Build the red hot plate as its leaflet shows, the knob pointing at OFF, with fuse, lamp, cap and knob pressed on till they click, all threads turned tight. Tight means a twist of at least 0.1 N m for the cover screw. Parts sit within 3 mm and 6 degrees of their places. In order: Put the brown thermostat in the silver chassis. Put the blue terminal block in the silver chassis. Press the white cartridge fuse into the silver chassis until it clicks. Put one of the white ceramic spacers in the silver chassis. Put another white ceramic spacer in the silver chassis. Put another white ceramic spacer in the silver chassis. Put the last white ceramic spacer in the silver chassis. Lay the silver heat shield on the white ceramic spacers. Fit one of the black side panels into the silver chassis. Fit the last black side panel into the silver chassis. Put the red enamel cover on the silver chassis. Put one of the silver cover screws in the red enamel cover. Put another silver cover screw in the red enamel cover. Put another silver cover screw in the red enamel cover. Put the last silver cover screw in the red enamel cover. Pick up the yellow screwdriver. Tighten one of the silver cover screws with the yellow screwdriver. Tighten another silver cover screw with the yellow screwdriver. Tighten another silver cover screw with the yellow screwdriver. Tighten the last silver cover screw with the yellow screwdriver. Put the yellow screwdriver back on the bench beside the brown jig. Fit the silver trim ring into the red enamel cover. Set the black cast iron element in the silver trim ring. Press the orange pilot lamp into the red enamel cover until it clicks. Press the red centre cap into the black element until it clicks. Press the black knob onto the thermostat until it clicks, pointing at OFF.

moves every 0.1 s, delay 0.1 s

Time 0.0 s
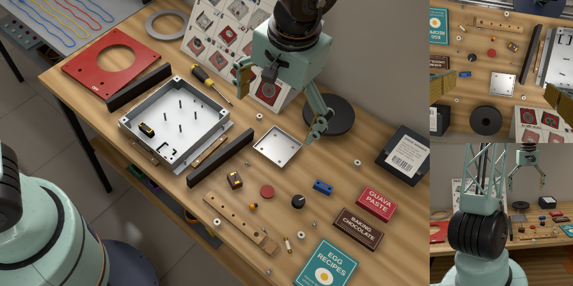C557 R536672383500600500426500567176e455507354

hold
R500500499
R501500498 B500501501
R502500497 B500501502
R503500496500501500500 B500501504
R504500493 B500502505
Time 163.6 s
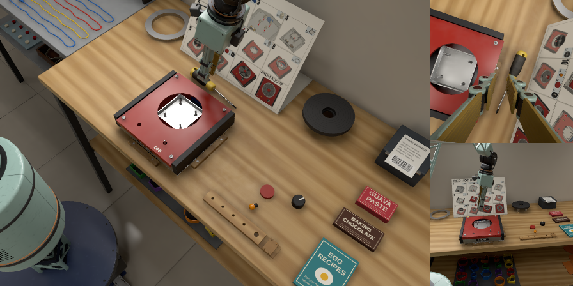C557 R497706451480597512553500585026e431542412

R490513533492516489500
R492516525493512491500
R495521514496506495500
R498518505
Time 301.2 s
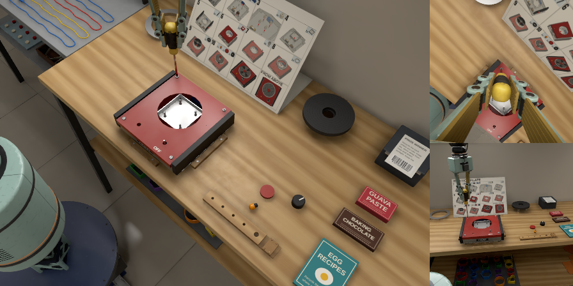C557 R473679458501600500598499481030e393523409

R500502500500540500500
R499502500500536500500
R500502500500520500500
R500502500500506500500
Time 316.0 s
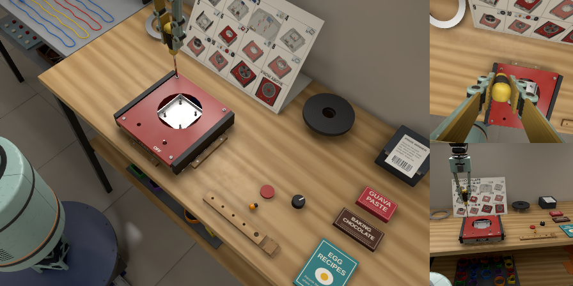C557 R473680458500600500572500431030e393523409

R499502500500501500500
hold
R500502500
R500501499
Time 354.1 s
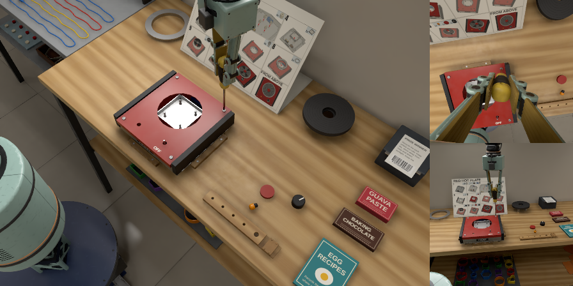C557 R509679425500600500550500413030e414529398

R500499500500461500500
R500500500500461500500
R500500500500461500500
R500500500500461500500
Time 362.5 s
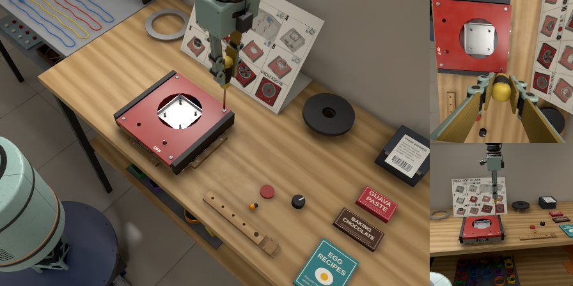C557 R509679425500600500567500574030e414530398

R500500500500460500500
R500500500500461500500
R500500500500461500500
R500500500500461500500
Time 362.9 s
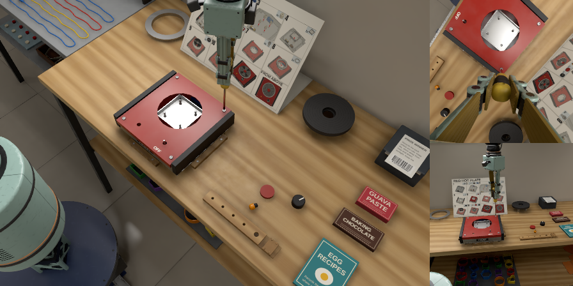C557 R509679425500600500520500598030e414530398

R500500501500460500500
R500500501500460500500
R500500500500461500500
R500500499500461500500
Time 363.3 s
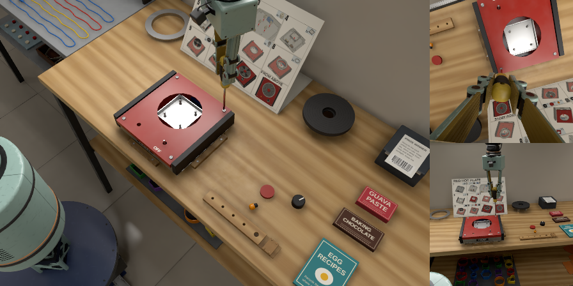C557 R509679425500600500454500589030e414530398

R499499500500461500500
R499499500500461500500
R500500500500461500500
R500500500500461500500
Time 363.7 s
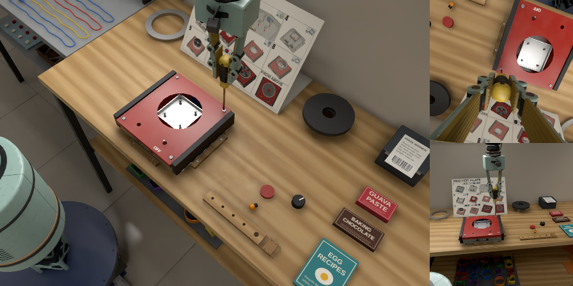C557 R509679425500600500411500546030e414529398

R500500500500461500500
R500500500500460500500
R500500500500460500500
R500499500500461500500
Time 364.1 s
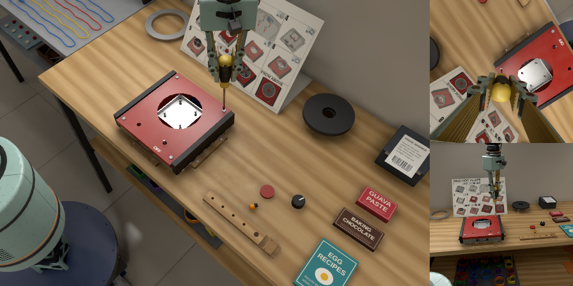C557 R509679425500600500401500487030e414530398

R500500499500465500500
R500504500500479500500
R500506500500497500500
R500504500500518500500
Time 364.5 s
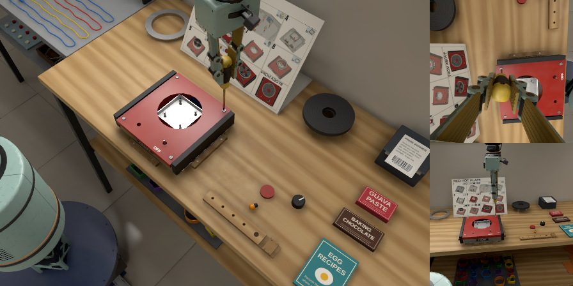C557 R509679425500600500418500442030e414530398

R499502500500534500500
R500502500500539500500
R500502500500540500500
R500502500500540501500
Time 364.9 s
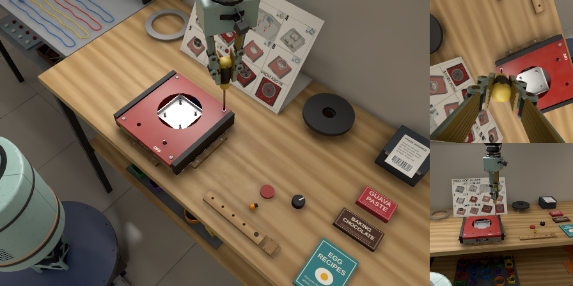C557 R509680425501600500404500473030e414530398

R500502500500540500500
R500502500500540500500
R500502500500540500500
R501502500500540501500
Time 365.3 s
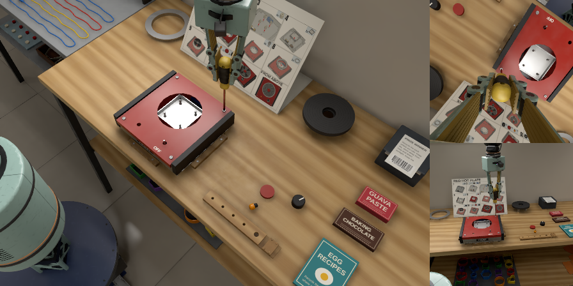C557 R509680425501600500408501539030e414530398

R500502500500541500500
R500502500500541500500
R500502500500540500500
R501502500500540500500
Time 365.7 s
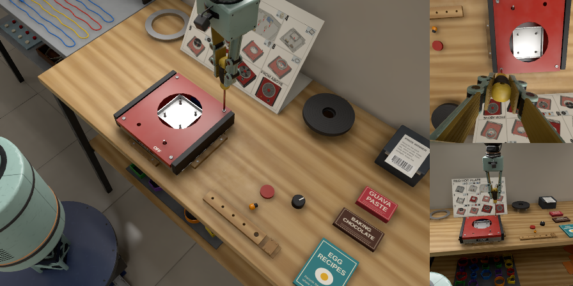C557 R509680425501600500447500585030e414530398

R500502500500540500500
R500502500500540500500
R501502500500540500500
R500502499500541500500
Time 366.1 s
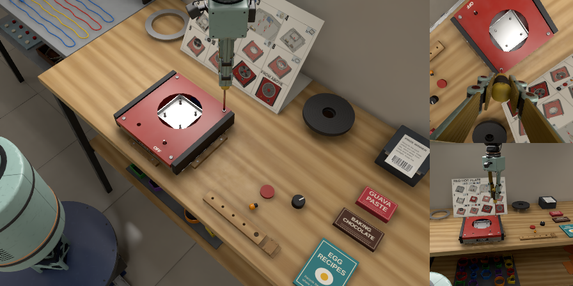C557 R509680425500600500497500600030e414530398

R500502499500541500500
R500502499500540500500
R500502500500540500500
R500502500500540500500
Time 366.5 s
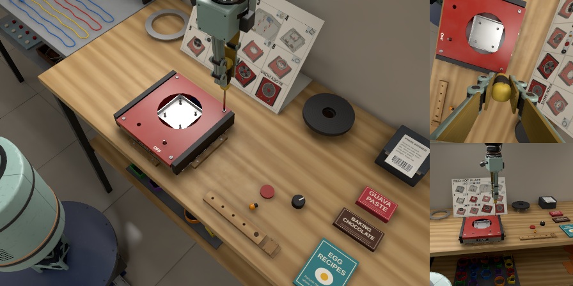C557 R509680425500600500561500579030e415530398

R500502500500540500500
R500502500500540500500
R500502500500540500500
R500502499500540500500
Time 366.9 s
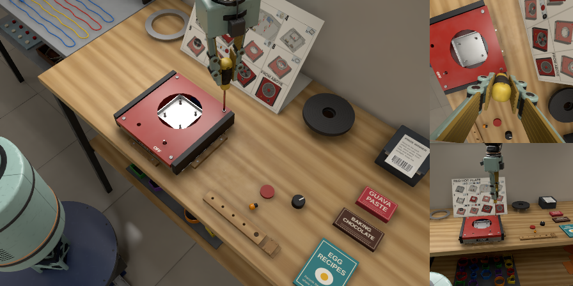C557 R509680425500600500595500530030e414530398

R500502499500540500500
R500502500500541500500
R500502500499541500500
R500502500499540501500
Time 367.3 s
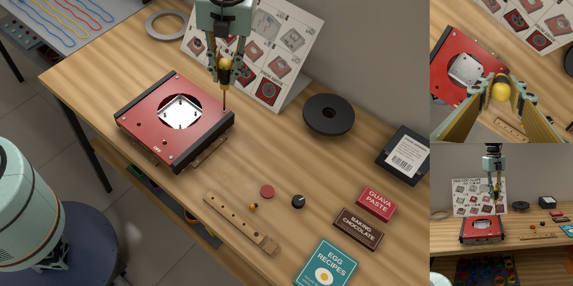C557 R509680425500600501597500477030e414530398

R500502499500540500500
R500502499500540500500
R500502500500535500500
R500502500499520500500
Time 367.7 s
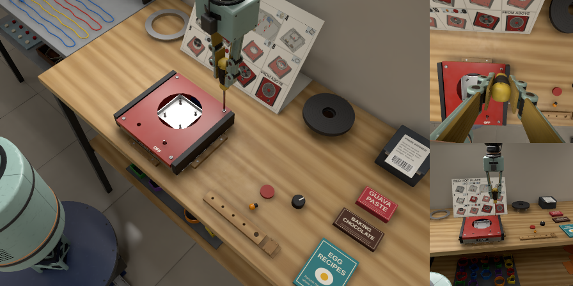C557 R509680425500600501561500421030e414530398

hold
R500502499500501500500
hold
hold
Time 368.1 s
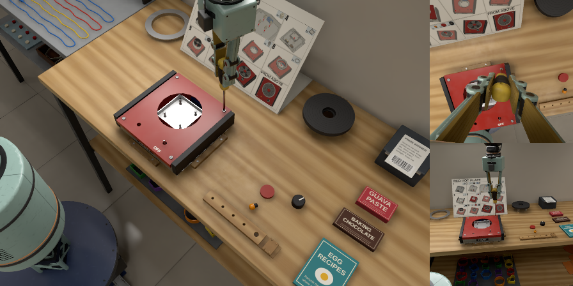C557 R509680425500600500546500411030e414530398

R500499500
R500496500499498500500
R500495500499483500500
R500497500500468500500
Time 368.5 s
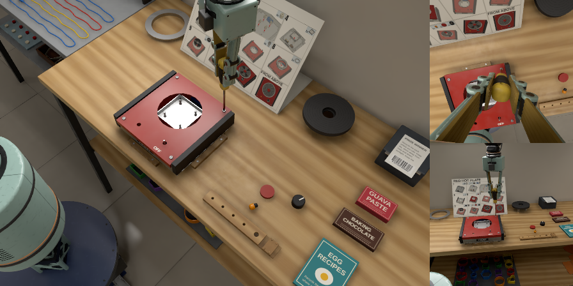C557 R509680425500600500547500412030e414530398

R501500500500462500500
R501500500500461500500
R500500500500461500500
R500500500500461500500
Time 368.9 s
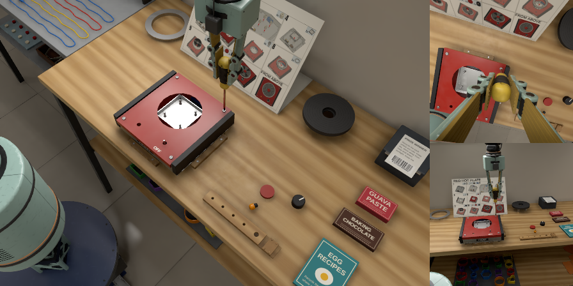C557 R509679425500600500586500449030e414529398

R500500500500461500500
R500499500500461500500
R500499500500461500500
R500500500500461500500
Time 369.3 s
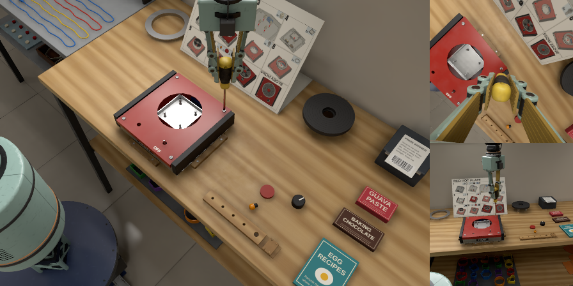C557 R509679425500600500600500507030e414529398

R500500500500461501500
R500500500500461500500
R500500501500461500500
R500500501500460500500
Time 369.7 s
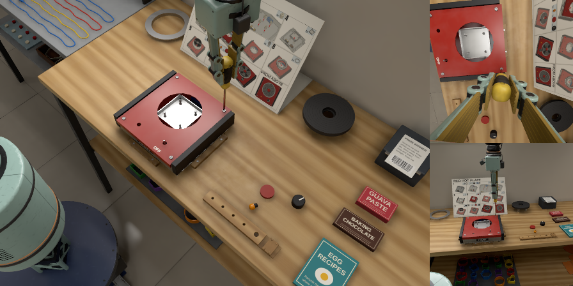C557 R509679425500600500583500556030e414530398

R500500500500461500500
R500500500500461500500
R500500500500461500500
R500500500500461500500
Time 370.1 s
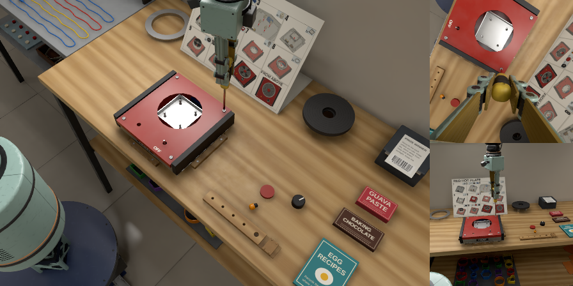C557 R509679425500600500528500596030e414530398

R500499500500461500500
R500499500500460500500
R500500500500461500500
R500502500500469500500
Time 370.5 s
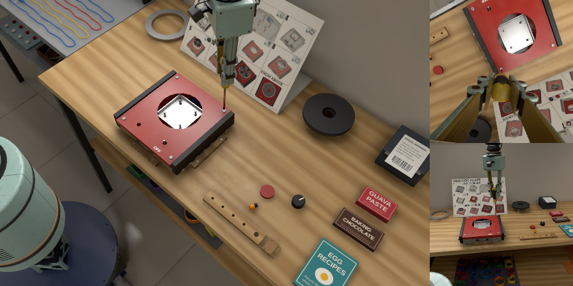C557 R509679425500600500468500595030e414530398

R499505500500484500500
R500505500500504500500
R500503500500524500500
R500503500500537500500
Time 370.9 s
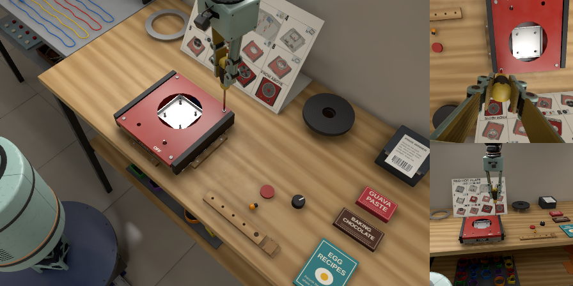C557 R509680425500600500446500584030e415530398

R500502500500541499500
R500502500500541499500
R501502500500540500500
R501502500500527500500
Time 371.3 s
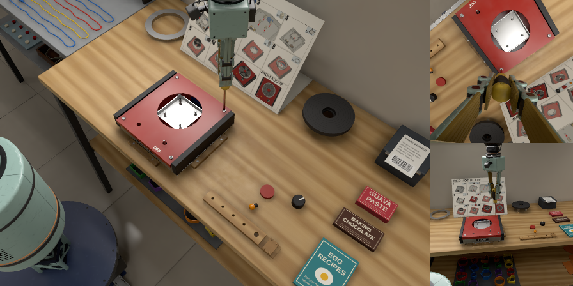C557 R509680425500600500502500600030e414530398

hold
R500502500500502499500
hold
R500502500500501500500
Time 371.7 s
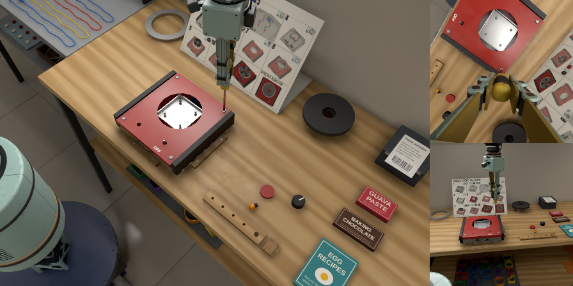C557 R509680425500600500525500597030e415530398

R500502500500513500500
R500502500500528499500
R500502500500535500500
R501502499500535500500
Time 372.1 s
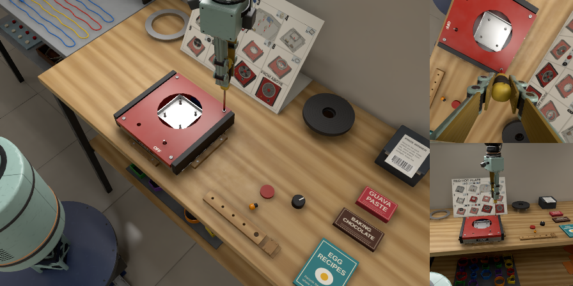C557 R509680425500600500544500590030e415530398

R501502499500524500500
R500502500500510500500
hold
R500502500
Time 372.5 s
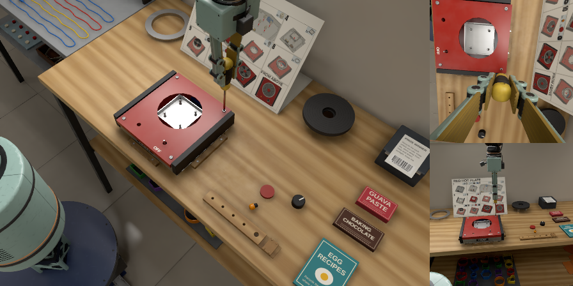C557 R509680425500600500573500569030e415530398

R500502499500501500500
R500502499500513500500
R500502500499528500500
R500502500499535500500
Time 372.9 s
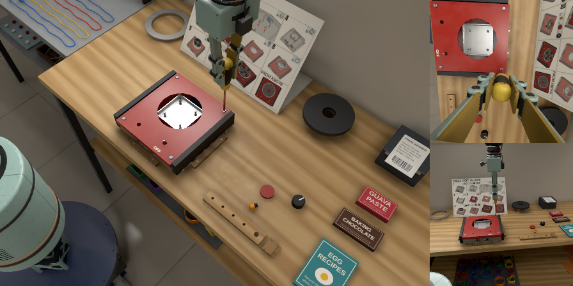C557 R509680425500600501575500566030e415530398

R500502500500535500500
R500502499500524500500
hold
R500502500499502500500
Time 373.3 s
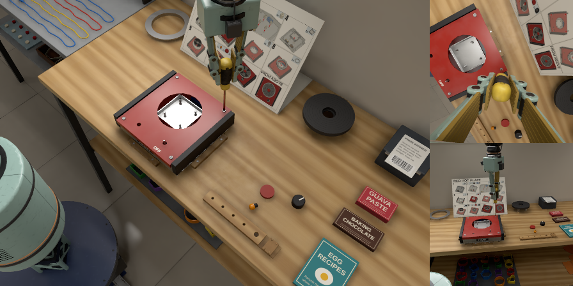C557 R509680425500600501597500524030e415530398

hold
R500502499500502500500
R500502499500513500500
R500502500499528500500
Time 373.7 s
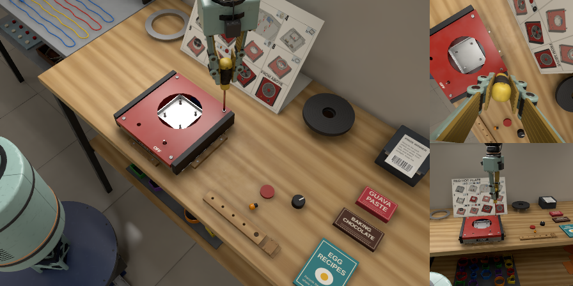C557 R509680425500600500598500519030e415530398

R500502500499536500500
R500502499499536500500
R500502499500525500500
hold
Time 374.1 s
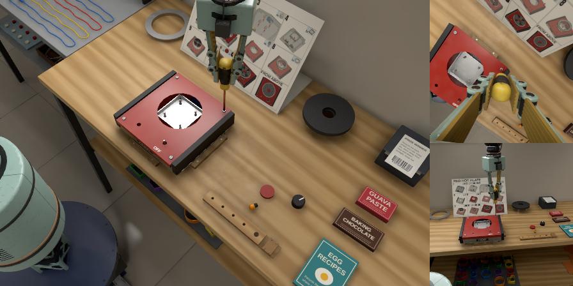C557 R509680425500600500597500474030e415530398

hold
R500502500499510500500
R500502500500517500500
R500502499500513500500
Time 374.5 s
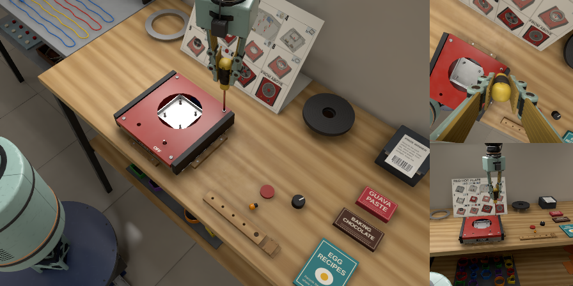C557 R509680425500600500593500462030e415530398

hold
hold
R500502500
R500502500499501500500
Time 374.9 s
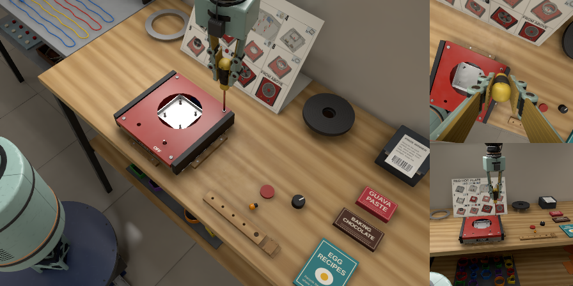C557 R509680425500600501589500454030e415530398

R500502500499497500500
R500501500500493500500
R500500499
R500497500
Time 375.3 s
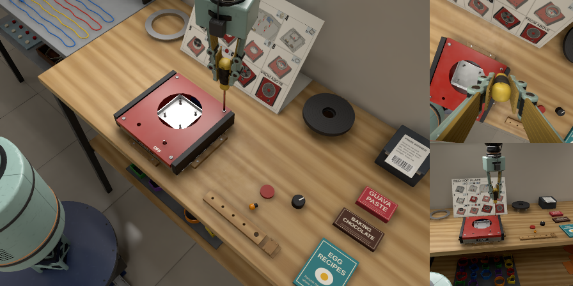C557 R509680425500600500591500459030e415530398

R500493500
R500490500499499500500
R500493500
hold
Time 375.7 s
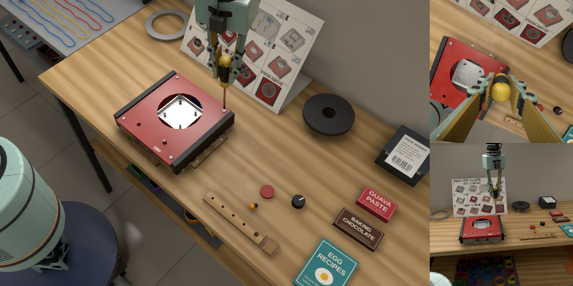C557 R509678425500600500592500460030e413529398

hold
R499497506498493501500
R497494513494485502500
R496497522488476502500
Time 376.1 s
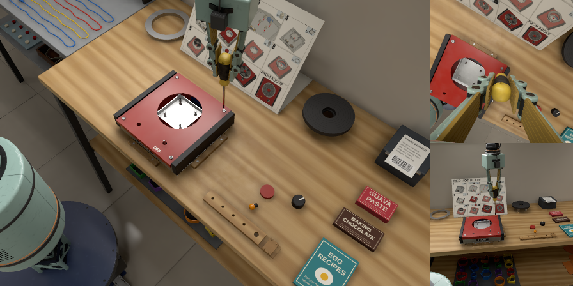C557 R508676427499600498594500467030e413529398

R495502529484468502500
R495505533483463500500
R494505534483462498500
R493506534483462495500
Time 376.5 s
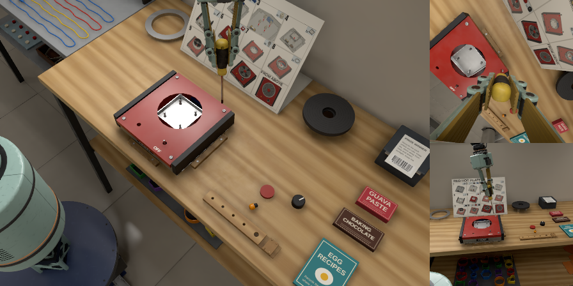C557 R507677439504597476599500516030e414533412

R494509533485464493500
R496520526489471493500
R497533517494481495500
R499535508498490498500
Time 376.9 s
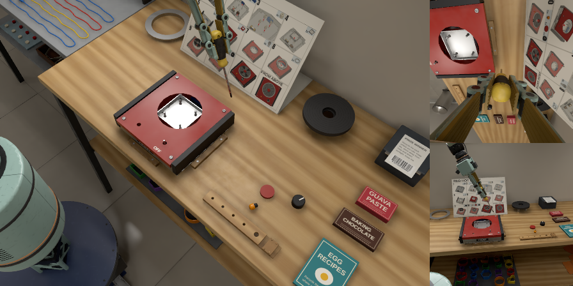C557 R505682451525590463582501557030e409534427

R499527503
R499514500
hold
R499499499501500500500
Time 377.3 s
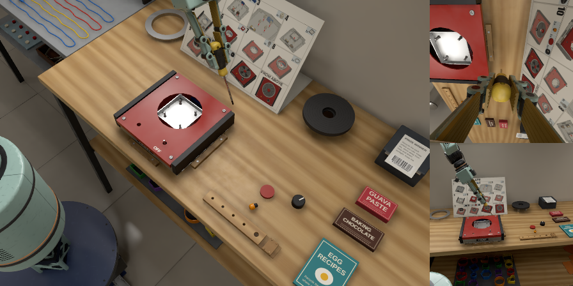C557 R504694453530588463577501564030e412538432

R500500500
R500501500
R500506500
R500511500
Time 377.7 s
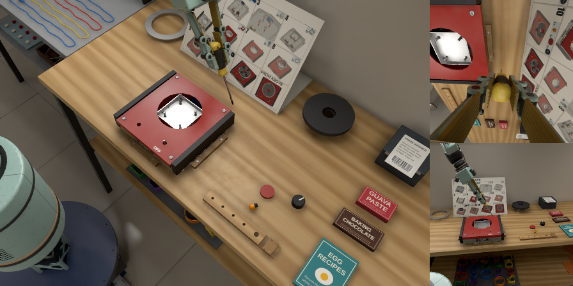C557 R504694453530588464577500564030e412537431

R500512500
R499510501
R495509506503500502500
R490511512505500504500
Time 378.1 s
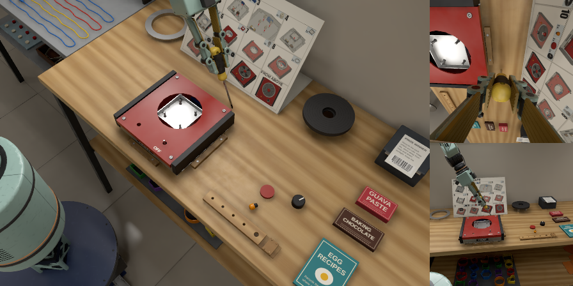C557 R504698453530588464577500564030e414539433

R488513515507500505500
R488515514508500506500
R489516513508499507500
R490517512508500507500
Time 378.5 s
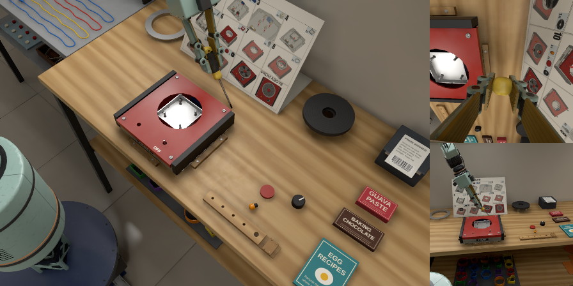C557 R499704459524593471577500564030e414540434

R491518511508500507500
R491519510508500507500
R492520509508500507500
R493520508508500507500
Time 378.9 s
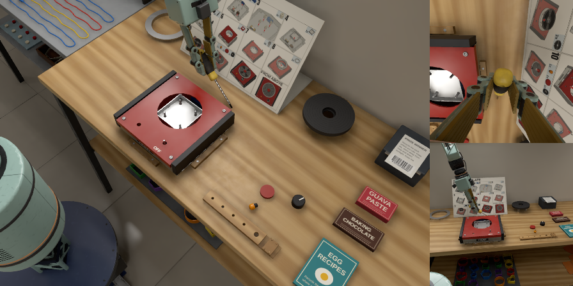C557 R495711464517596479577500564030e417542434

R494521508508500507500
R494522507509500507500
R495523505509500506500
R496522504508500506500
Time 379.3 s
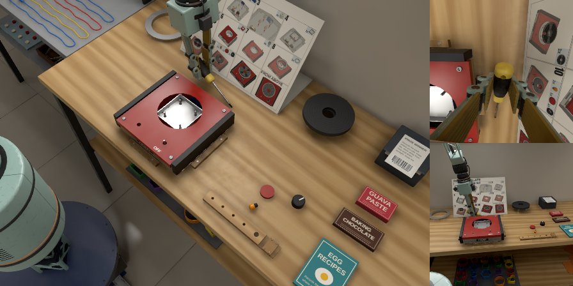C557 R492721468509599489577500564030e423545434

R497521504508500507500
R498518503508500507500
R499506501
R500500500
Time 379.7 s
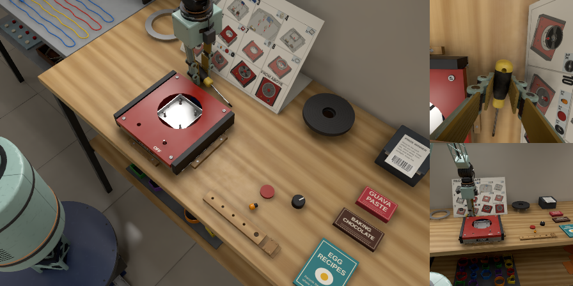C557 R491728469501600498577501564030e430549433

hold
R500499499
hold
hold
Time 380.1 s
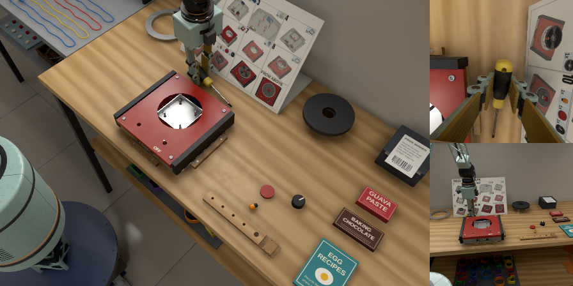C557 R491728469500600500577500564030e430549432

R501500500500500500511
hold
hold
hold
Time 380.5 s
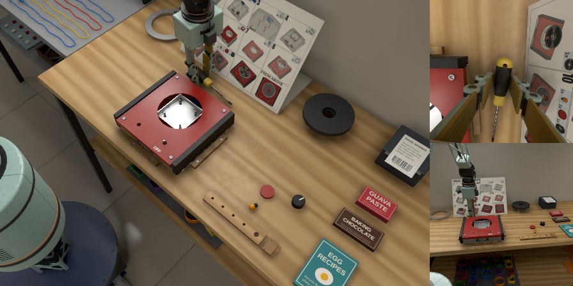C557 R491728469500600500577500564041e430549432

hold
hold
R499498500
R499488500
